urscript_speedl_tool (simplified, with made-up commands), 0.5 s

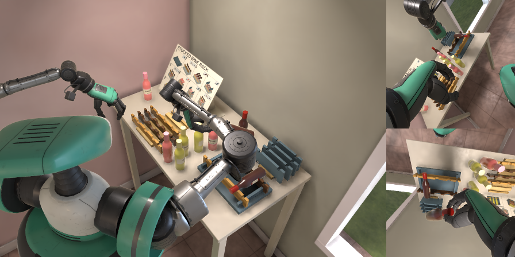R 80 783 818, 94 32 8, -33 94 6, 15, tips 18 34 125, 22 65 125, 4 62 123, -10 40 66, -22 39 59. L -303 762 838, -1 100 1, -100 0 -7, 41, tips 15 -19 124, 24 -75 125, 6 -75 125, -10 -40 66, -22 -39 59. Base. Camera 1093, 0 70 71, 100 -1 0

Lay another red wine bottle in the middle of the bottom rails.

right: speedl(in_tool([0.053, 0.073, 0.053, 0.36, -0.17, -0.41]), a=5)
right: rq_move(254)
right: set_thumb([0.000, 0.000, 0.000])
right: set_index([0.000, 0.000, 0.000])
right: set_middle([0.000, 0.000, 0.000])
right: set_ring([0.000, 0.000, 0.000])
right: set_little([0.000, 0.000, 0.000])
left: speedl(in_tool([0.000, 0.000, 0.000, 0.00, 0.00, 0.00]), a=5)
left: rq_move(146)
left: set_thumb([0.000, 0.000, 0.000])
left: set_index([0.000, 0.000, 0.000])
left: set_middle([0.000, 0.000, 0.000])
left: set_ring([0.000, 0.000, 0.000])
left: set_little([0.000, 0.000, 0.000])
set_base([0.000, 0.000, 0.000])
